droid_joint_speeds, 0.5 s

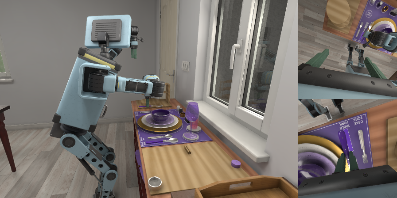R joints 105 2 -90 92 -100 90 -80, 419 72 89, -1 0 -100, 18 98 0, 13. L joints 160 50 -86 107 131 -115 68, 354 246 470, 0 0 -100, 0 -100 0, 110. Torso joints 412. Base. Camera 79 -1151 524, 27 92 -29, 96 -28 -1

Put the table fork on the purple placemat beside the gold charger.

[-0.16, -0.09, -0.15, -0.19, -0.15, -0.16, -0.14, 1.00, 0.00, 0.00, 0.00, 0.00, 0.00, 0.00, 0.00, 0.00, 0.000, 0.000, 0.000, 0.000]
